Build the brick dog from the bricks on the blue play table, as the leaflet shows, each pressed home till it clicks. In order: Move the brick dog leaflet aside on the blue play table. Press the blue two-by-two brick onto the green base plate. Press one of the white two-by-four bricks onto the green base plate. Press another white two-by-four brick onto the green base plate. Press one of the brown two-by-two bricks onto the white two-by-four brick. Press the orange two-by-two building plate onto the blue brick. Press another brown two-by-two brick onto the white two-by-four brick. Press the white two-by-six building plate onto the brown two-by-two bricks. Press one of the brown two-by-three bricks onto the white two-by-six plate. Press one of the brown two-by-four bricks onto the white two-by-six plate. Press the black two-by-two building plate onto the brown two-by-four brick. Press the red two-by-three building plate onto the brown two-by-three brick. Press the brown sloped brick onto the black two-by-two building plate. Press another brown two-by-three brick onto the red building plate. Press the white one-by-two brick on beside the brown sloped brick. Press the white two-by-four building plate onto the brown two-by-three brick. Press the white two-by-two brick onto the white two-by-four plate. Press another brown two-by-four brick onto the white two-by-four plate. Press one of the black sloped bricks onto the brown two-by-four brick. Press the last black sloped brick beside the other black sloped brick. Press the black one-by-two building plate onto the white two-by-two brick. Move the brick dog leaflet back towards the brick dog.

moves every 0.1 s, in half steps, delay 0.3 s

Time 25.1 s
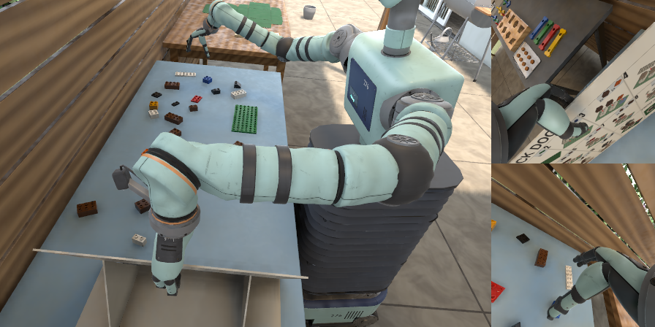C540 R464636584500600500412500548081t513490603i518589604m503590605e554618566 L483616323501587549502451587035t513484604i518436605m503436605e559567331

Rt500502501i500498501m500497500 L501454479t500501500
R505504504t500508501i500492501m500492500 L502458486
R507516512t500511501i500489501m500488500 L502462496
R513532524t500512500i500488500m500488500 L500456513500502500500
R518548533t500512500i500489500m500488500 L496452527497506501500
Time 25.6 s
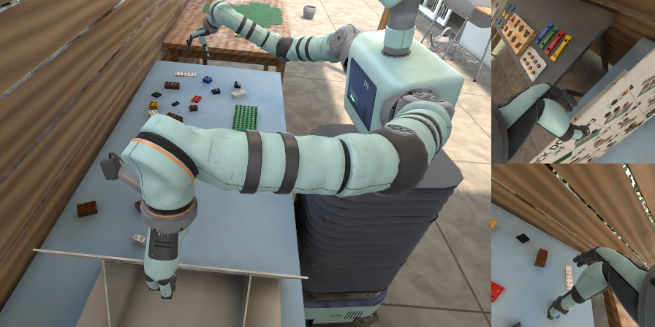C540 R464637584500600500412500548081t513492604i518586605m503587605e554618566 L483606318501587549502451587040t513487604i518434605m503434605e557565334

R520562541t500503500i500499500m500499500 L491470547496514500500
R522570546t500510500i500494500m500496500 L486492562496524500500
R523570544t500503500i500498500 L483510563493532501500
R520564541t500505500i500496500m500495500 L485518555492536503500
R518552533t500501500i500499500m500498500 L488522548494536504500
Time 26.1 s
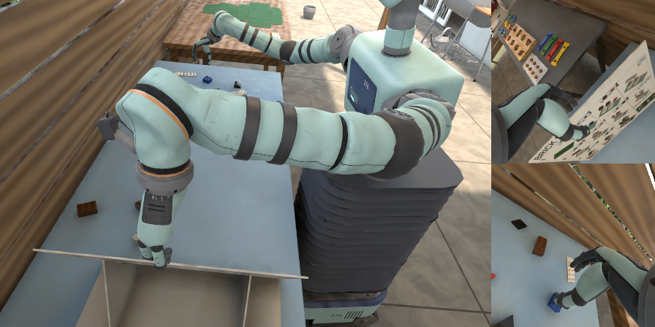C540 R468652594500600499412501548057t513505605i518574606m504575605e560623568 L480598327506588547512453587040t513487604i518434605m503434605e555561337

R515538525t500513499i500492500m500496500 L490524544494536504500
R512524517t500501500i500498500m500498500 L490524544494536504500
R506514510t500507500i500495500m500496500 L489526541494536504500e490508506
Rt500494500i500502500m500499500 L489526541493536506500
R503498499t500496500 L491528542493536506500
